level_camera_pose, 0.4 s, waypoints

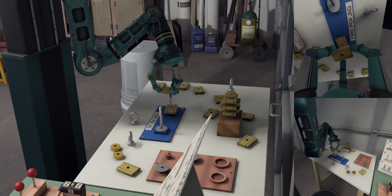R 47 541 1256, 0 100 0, -52 0 85, 47, tips 0 -30 152, 28 16 152, -29 16 153. Base. Camera 647, -2 42 91, 100 5 0
R512635564500600500448500585047t500500500i500500500m500500500 B500500500

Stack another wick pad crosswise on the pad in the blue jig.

R512637564500600500448500585043t500501500i499499500m502499500
